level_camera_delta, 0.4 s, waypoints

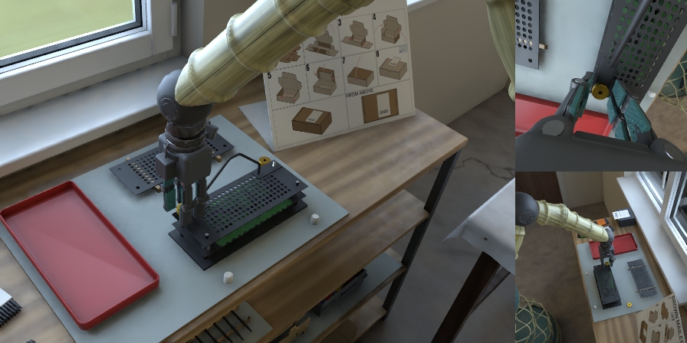R -66 705 691, 0 100 -1, 67 0 -74, 35. Base. Camera 798, 6 66 75, 100 -9 0

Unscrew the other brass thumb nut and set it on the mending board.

R500500499501437500479
